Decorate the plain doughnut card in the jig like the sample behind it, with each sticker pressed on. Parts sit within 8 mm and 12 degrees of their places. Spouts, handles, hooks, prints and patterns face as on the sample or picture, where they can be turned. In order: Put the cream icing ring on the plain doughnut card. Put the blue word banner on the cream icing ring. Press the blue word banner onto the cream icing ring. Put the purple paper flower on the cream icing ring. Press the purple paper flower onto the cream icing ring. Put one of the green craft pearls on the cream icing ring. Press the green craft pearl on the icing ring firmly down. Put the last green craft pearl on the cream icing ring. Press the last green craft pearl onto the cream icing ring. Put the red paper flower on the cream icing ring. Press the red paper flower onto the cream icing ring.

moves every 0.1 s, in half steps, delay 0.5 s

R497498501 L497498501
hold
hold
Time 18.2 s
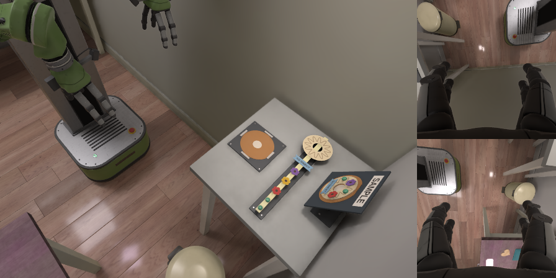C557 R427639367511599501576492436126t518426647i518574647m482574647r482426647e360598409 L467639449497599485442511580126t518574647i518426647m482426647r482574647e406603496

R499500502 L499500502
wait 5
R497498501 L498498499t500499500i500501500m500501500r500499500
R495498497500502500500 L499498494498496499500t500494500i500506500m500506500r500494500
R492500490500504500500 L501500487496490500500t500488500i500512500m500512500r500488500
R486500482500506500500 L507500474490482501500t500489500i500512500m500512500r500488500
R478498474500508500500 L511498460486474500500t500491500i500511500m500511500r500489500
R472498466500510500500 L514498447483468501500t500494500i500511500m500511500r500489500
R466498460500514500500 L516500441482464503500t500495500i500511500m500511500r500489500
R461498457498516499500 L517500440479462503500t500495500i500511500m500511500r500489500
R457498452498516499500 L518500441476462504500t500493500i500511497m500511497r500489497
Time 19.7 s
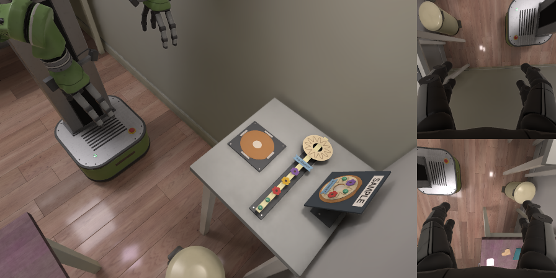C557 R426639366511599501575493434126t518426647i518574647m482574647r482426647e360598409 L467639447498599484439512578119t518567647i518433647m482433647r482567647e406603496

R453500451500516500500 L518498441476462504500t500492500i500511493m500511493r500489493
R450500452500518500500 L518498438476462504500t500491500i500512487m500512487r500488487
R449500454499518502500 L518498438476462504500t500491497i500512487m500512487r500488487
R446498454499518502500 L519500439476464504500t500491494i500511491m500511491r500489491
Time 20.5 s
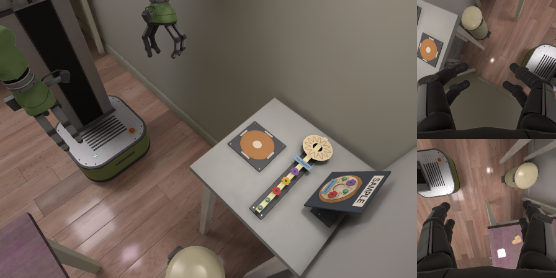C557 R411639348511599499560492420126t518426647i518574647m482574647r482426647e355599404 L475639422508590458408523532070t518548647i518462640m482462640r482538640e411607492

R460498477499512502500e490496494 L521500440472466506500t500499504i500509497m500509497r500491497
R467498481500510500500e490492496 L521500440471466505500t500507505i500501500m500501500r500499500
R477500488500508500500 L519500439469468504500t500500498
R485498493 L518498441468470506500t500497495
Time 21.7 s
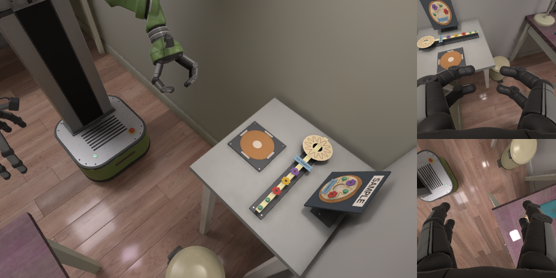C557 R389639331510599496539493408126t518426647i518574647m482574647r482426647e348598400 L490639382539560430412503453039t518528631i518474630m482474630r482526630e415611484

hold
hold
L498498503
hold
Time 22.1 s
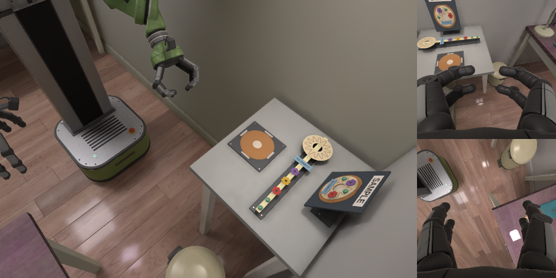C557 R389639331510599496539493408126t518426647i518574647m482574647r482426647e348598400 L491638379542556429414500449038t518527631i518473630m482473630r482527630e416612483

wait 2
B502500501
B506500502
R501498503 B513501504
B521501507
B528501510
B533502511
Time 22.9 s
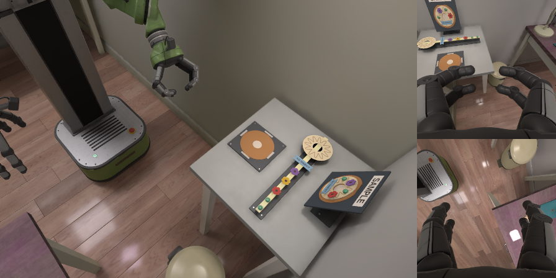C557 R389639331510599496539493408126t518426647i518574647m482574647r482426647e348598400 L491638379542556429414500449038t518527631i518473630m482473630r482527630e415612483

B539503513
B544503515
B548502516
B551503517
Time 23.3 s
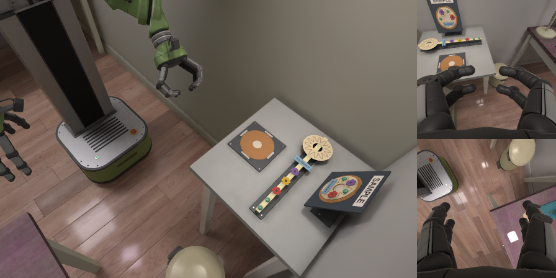C557 R394638329511599496540492409126t518426647i518574647m482574647r482426647e353598396 L495638378543556429415500448038t518527631i518473630m482473630r482527630e419612480

B554503519
B555504519
B556504519
B557504519
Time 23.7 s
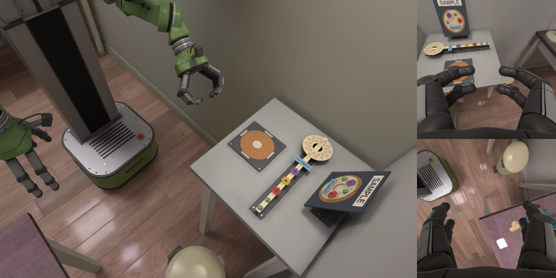C557 R413639319510599497544493410126t518426647i518574647m482574647r482426647e369598385 L512638372546556431417500445038t518527631i518473630m482473630r482527630e432612472

B556503519
B553503519
B550503518
B547503516
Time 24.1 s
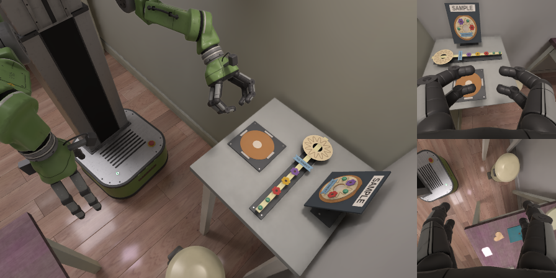C557 R439639307510599497548493413126t518426647i518574647m482574647r482426647e391598371 L535638365549556434420500440038t518527631i518473630m482473630r482527630e449612461

B542502514
B538502513
B532502511
B526502509
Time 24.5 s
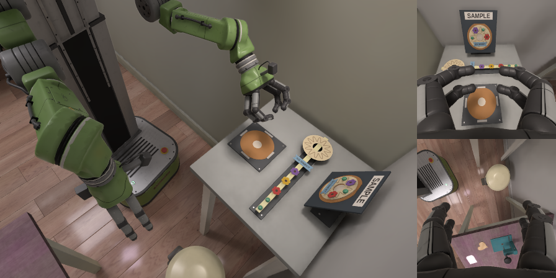C557 R467639296510599498553493416126t518426647i518574647m482574647r482426647e415598357 L560639360553556437423500436038t518527631i518473630m482473630r482527630e468612451

B519501506
B512500504
hold
hold
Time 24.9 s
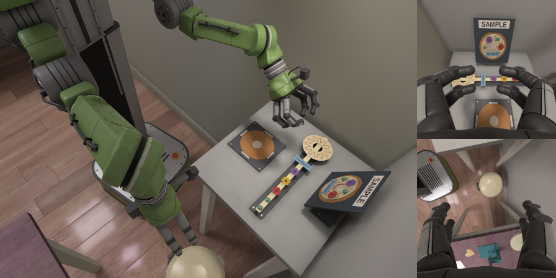C557 R489639289510599499557493418126t518426647i518574647m482574647r482426647e435598347 L579638357556556439426500432038t518527631i518473630m482473630r482527630e483612443

hold
hold
hold
hold
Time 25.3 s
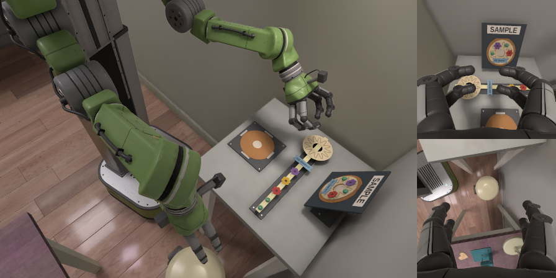C557 R500639286510599499559493419126t518426647i518574647m482574647r482426647e444598343 L588639356557556440428500431038t518527631i518473630m482473630r482527630e490612440

hold
hold
hold
L496498502
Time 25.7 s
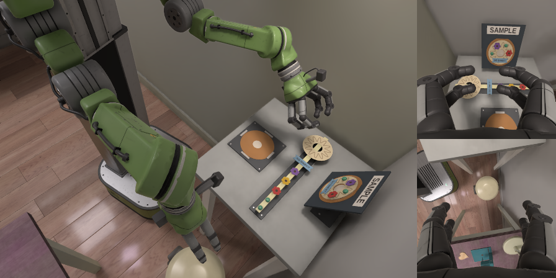C557 R499638286511599499559492420126t518426647i518574647m482574647r482426647e444598343 L587638356557556440428500431038t518527631i518473630m482473630r482527630e490612440

R499506502e501508498 L499506502e504508498
R500524500e502524497 L499524502e504524498
R500540500e501538498 L499540502e501538498
R499548502e500546500 L500550500e500544500
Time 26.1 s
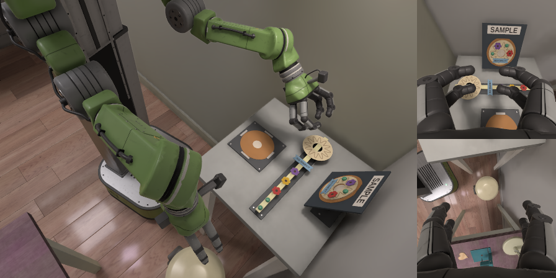C557 R500639286511599499559493420126t518426647i518574647m482574647r482426647e444598343 L588639356557556440428500431038t518527631i518473630m482473630r482527630e490612440

R499550502e500548500 L500548500e501544498
R498546503e500546500 L499544502e501544498
R498538503e501542498 L498540503e501544498
R499526502e502536497 L498528503e503540499
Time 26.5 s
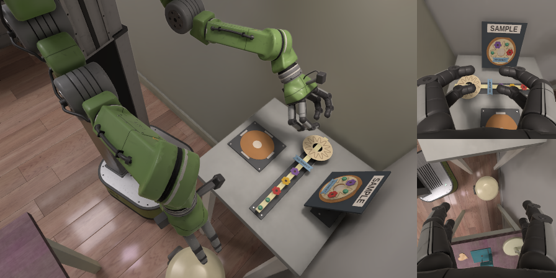C557 R500641286511599499559493420126t518426647i518574647m482574647r482426647e444600343 L587641356557556440428500431038t518527631i518473630m482473630r482527630e490614440

R499512502 Le503522499
L499500502
hold
hold
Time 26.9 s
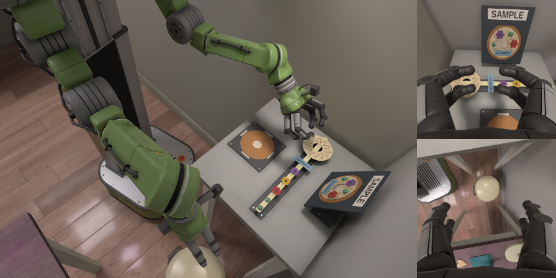C557 R500652286511599499559493420126t518426647i518574647m482574647r482426647e444610343 L588652355557556440428500431038t518527631i518473630m482473630r482527630e490624440

hold
L508506498504498505500
L521516497508496510500
L533528492513494513500
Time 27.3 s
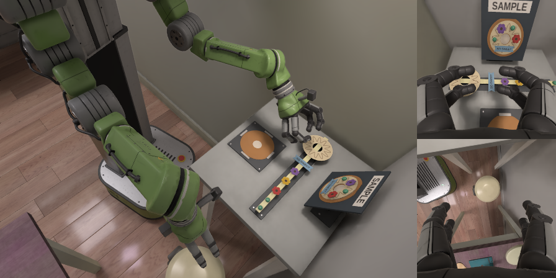C557 R500656286511599499559493420126t518426647i518574647m482574647r482426647e444615343 L588655356557556440428500431038t518527631i518473630m482473630r482527630e490629440

L543538492517490518500
L549540490519490522500
L549542490521490523500
L540542492519490519500
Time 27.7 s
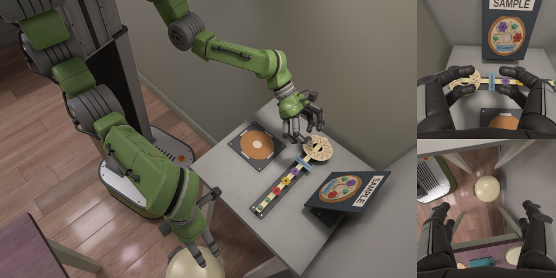C557 R500656286511599499559493420126t518426647i518574647m482574647r482426647e444615343 L589657355556559442428500430038t518527631i518473630m482473630r482527630e491629439

L529542495515492514500
L515538498507496507500
L506530502
L500518504
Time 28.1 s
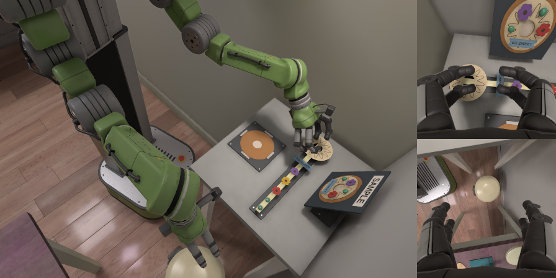C557 R500656286511599499559493420126t518426647i518574647m482574647r482426647e444615343 L599666353551573454433499426038t518527631i518473630m482473630r482527630e503624430

L498504503500500500500
L499500502
hold
hold
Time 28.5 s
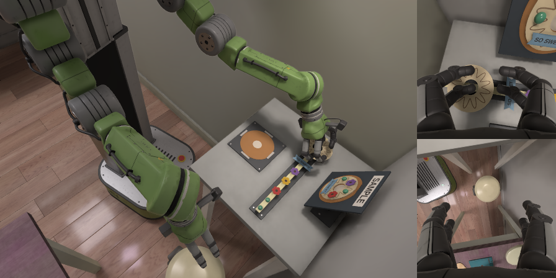C557 R500656286511599499559493420126t518426647i518574647m482574647r482426647e444615343 L604675352546581463437500422038t518527631i518473630m482473630r482527630e514618422

hold
L497504501
L497510501
L498512499
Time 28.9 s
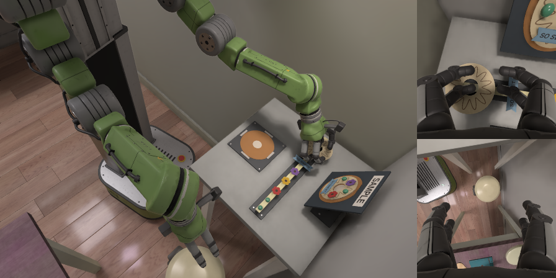C557 R500656286511599499559493420126t518426647i518574647m482574647r482426647e444615343 L604677352546581463437500422038t518527631i518473630m482473630r482527630e514619422

L498510499
L497508501
L498506503
hold
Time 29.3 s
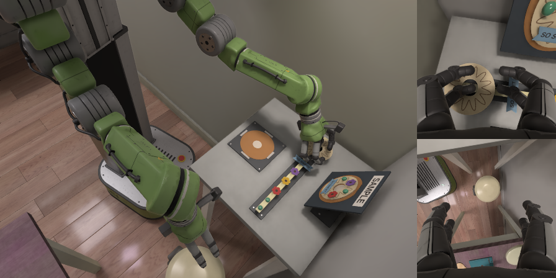C557 R500656286511599499559493420126t518426647i518574647m482574647r482426647e444615343 L604678352545581463437500422038t518527631i518473630m482473630r482527630e514619422

Lm500499501
hold
hold
L498500503t500494500i500505500m500505501r500495500
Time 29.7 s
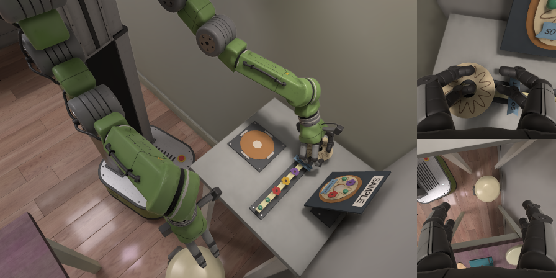C557 R500656286511599499559493420126t518426647i518574647m482574647r482426647e444615343 L604679352546581463437500423038t518527631i518473630m482474630r482527630e514619422

L498498503t500490500i500510500m500509501r500490500
Lt500498499i500504499m500503499r500496499
L497498501t500496498i500508497m500508497r500492497
Lt500494496i500511494m500512493r500488493
Lm500514494r500487494
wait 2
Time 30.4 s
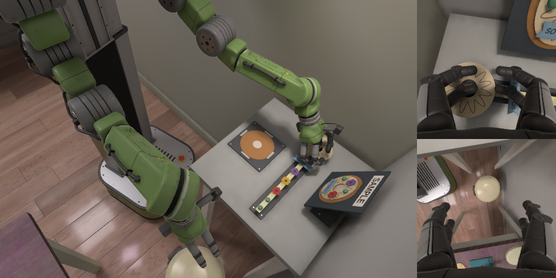C557 R500656286511599499559493420126t518426647i518574647m482574647r482426647e444615343 L604679352546581463437500423025t518520631i518479630m482478631r482521631e514619422

Li500500501
L499498502m500514493
L499498502495500504500
L501496503490500508500
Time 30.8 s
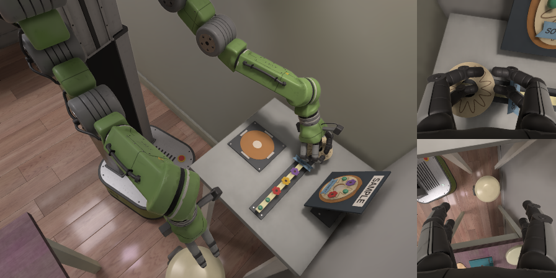C557 R500656286511599499559493420126t518426647i518574647m482574647r482426647e444615343 L604679352546581463437500422009t518515627i518489625m482478630r482521630e514619422

L500496504487500509500m500513494r500488494
L500496504487500509500
L501496503486500510500t500501501
L501496503486500510500r500489494
L501496503489500510500i500499500
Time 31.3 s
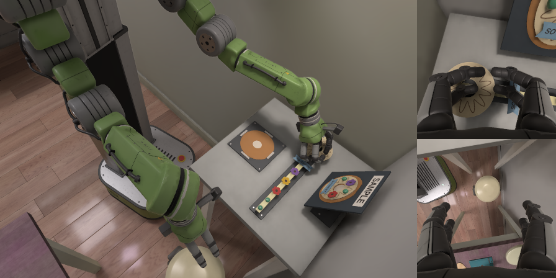C557 R500656286511599499559493420126t518426647i518574647m482574647r482426647e444615343 L604679352545581462437498422008t518514626i518490626m482478630r482521630e515619422

L501496503491500506500m500512494
L501496503492500505500
L499494502m500512494
L499494502m500513494r500488494
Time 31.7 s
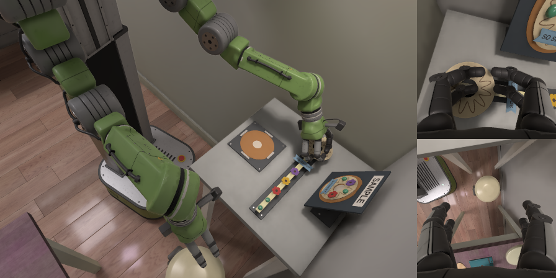C557 R500656286511599499559493420126t518426647i518574647m482574647r482426647e444615343 L605679352539580455438487423008t518514627i518490626m482478630r482521630e516619424

L499494502i500501500
L499492502
L499490502
L500492504t500494499i500505499m500514495r500484493
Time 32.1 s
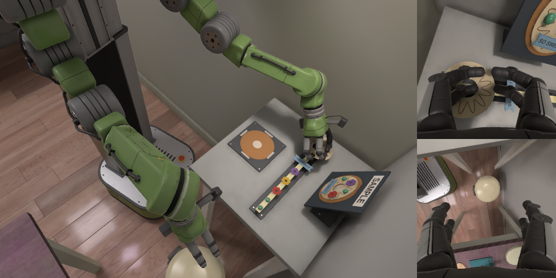C557 R500656286511599499559493420126t518426647i518574647m482574647r482426647e444615343 L605678353535579449439478424010t518515627i518489626m482478630r482521630e518618425

R499498502 L500496507t500502503i500493505m500495505r500500502
L500496507
L502496508r500502503
L501494506
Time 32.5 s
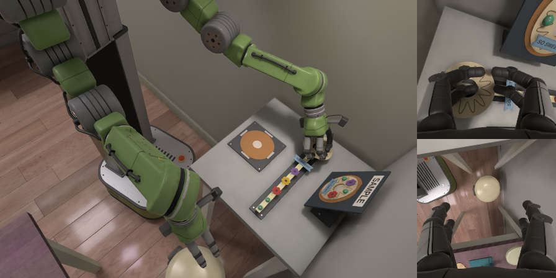C557 R500656286511599499559493420126t518426647i518574647m482574647r482426647e444615343 L605678352534579449439477424009t518515627i518490626m482482629r482520630e518618425

L500492504
Lr500499499
hold
hold
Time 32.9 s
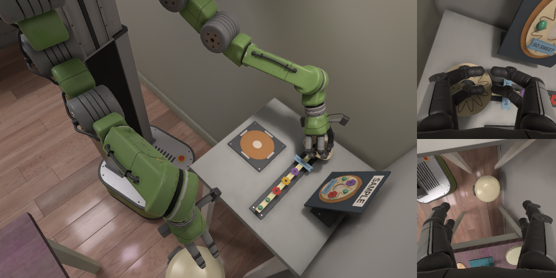C557 R499656286511599499559493419126t518426647i518574647m482574647r482426647e444615343 L605676352534579449439477424013t518515629i518487629m482487629r482517630e518618425

hold
L496492502500502496500t500503500i500497500m500497500r500503500
L492482505502504489500t500508500i500492500m500491500r500509500
L487472506503508483500t500513500i500487500m500486500r500514500
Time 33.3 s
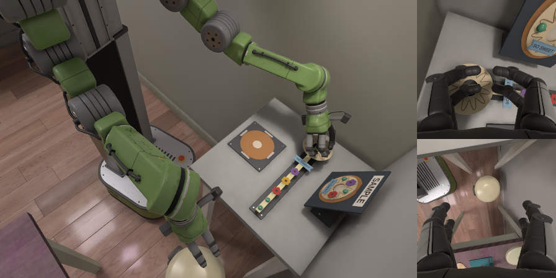C557 R500656286511599499559493420126t518426647i518574647m482574647r482426647e444615343 L605675353534579449439477424018t518517630i518483631m482484630r482517632e518618426

L485466505505510477500m500489500r500511500
L482464505506510475500
L484466507505510477500
L490472505505508482500t500501501
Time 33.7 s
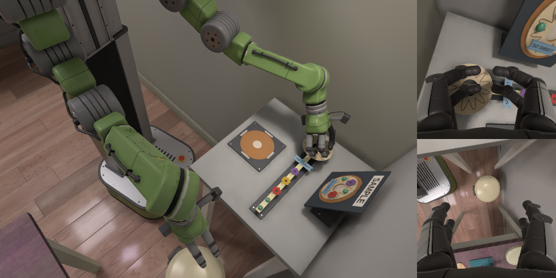C557 R500656286511599499559493420126t518426647i518574647m482574647r482426647e444615343 L605674353535578449438478425019t518517630i518483631m482483630r482517631e517618426

L493482503503504488500t500500501
L496492502502502494500
Lt500500499
L499496502t500500499
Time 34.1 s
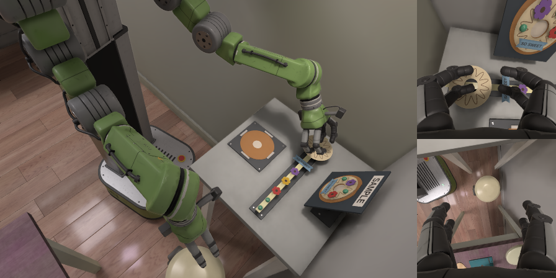C557 R500656286511599499559493420126t518426647i518574647m482574647r482426647e444615343 L602668354543574449431491428043t518530630i518471631m482471630r482530631e510621429

hold
hold
hold
L501504498502496501500t500498500i500501500m500501500r500499500
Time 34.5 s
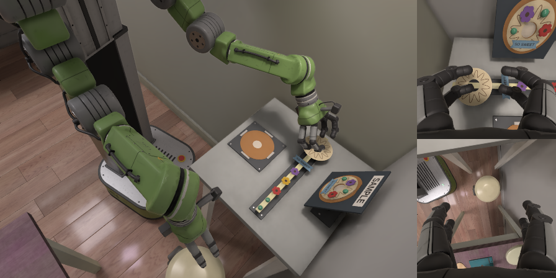C557 R500656286511599499559493420126t518426647i518574647m482574647r482426647e444615343 L601664355548571449427500431045t518531631i518470631m482470630r482530631e506623430

L505510496506494506500t500495499i500507498m500507498r500493498
L509518494508490510500t500497500i500502500m500502500r500498500
L510526492511486512500t500496500i500505499m500505499r500495499
L510532492511486512500t500493497i500510496m500510496r500489496
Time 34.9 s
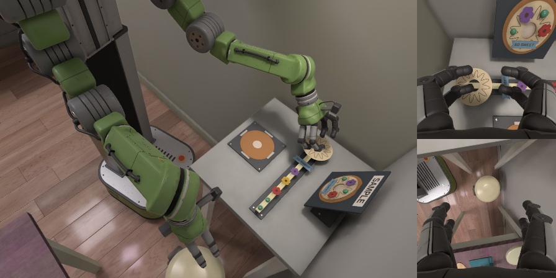C557 R500656286511599499559493420126t518426647i518574647m482574647r482426647e444615343 L601663355548571449427500431045t518531630i518470631m482470630r482530631e506623430

L508534491510488511500t500500499i500502500m500502500r500498500
L505534496t500503501i500497502m500497502r500503502
L500528500502498501500
L498516503i500496501r500504501
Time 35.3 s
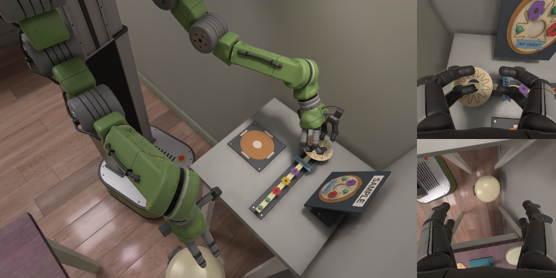C557 R500656286511599499559493420126t518426647i518574647m482574647r482426647e444615343 L603667354547576455432499427038t518527630i518473630m482473630r482527630e509621428

hold
L499498502m500499500
hold
hold
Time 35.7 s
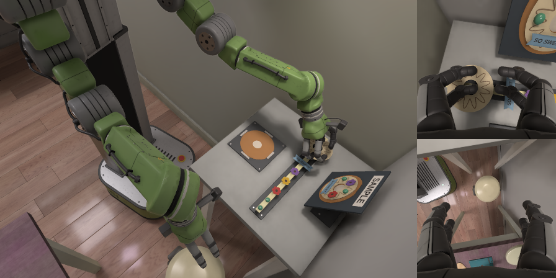C557 R500656286511599499559493420126t518426647i518574647m482574647r482426647e444615343 L604675352545581463437500423034t518526630i518476630m482476630r482524630e514618422

hold
L499504502
L499512502
L499514502
L497512501
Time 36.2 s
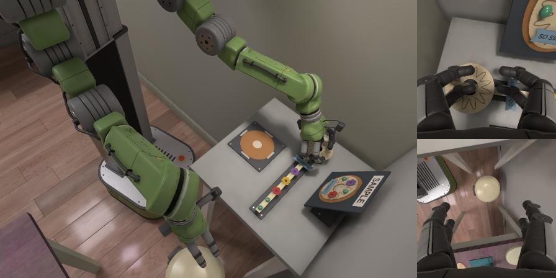C557 R500656286511599499559493420126t518426647i518574647m482574647r482426647e444615343 L604676352546581463437500422038t518527630i518473630m482473631r482527631e514618422

L497508501
L499504502
hold
hold
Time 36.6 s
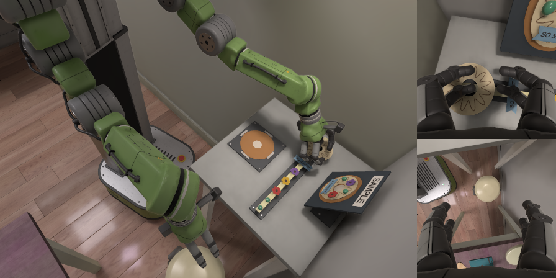C557 R500656286511599499559493420126t518426647i518574647m482574647r482426647e444615343 L604678352546581463437500422038t518527631i518473630m482473631r482527631e514618422

L499500502t500496500i500503500m500502501r500497500
L499498502t500491500i500508500m500508501r500492500
Lt500499500i500502500m500501500r500498500
Lt500496498i500507497m500507497r500493497
Lt500492496i500513494m500513494r500487494
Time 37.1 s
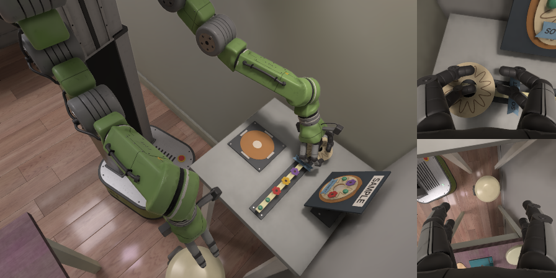C557 R500656286511599499559493420126t518426647i518574647m482574647r482426647e444615343 L604679352546581463437500422038t518527631i518473630m482473630r482527631e514619422

Lt500488494i500517491m500518491r500483491
Lt500491497i500513494
Lt500497499i500506498
Li500501501
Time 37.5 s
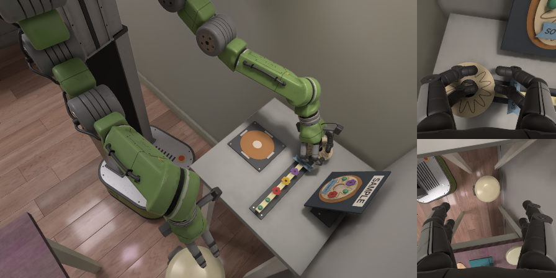C557 R500656286511599499559493420126t518426647i518574647m482574647r482426647e444615343 L604679352546581463437500422029t518523631i518478630m482477630r482522631e514619422

hold
L499496502495500504500i500499501
L498496503491500506500i500498501m500516492r500485492
L500496504489500510500t500501501i500497501m500515493r500486493
